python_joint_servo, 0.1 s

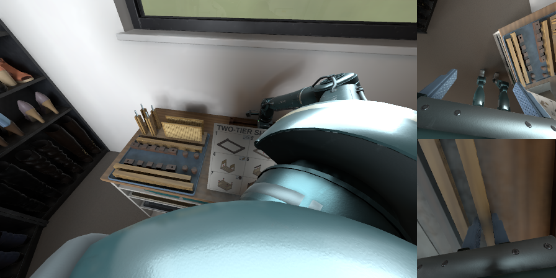R joints 66 80 -109 61 -68 53 -63, 313 -643 33, -3 4 -100, 59 -81 -5, 22. L joints 121 28 -107 73 116 -97 43, 526 169 436, 0 0 -100, 0 -100 0, 110. Torso joints 424. Base. Head -42 47. Camera 88 -53 612, 51 -46 -73, -67 -74 0
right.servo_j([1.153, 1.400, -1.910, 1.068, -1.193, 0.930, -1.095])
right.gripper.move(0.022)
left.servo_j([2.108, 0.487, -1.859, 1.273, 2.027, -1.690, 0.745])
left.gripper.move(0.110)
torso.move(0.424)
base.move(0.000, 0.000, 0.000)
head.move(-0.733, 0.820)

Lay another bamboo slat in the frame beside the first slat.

right.servo_j([1.159, 1.429, -1.917, 1.136, -1.257, 0.873, -1.031])
right.gripper.move(0.000)
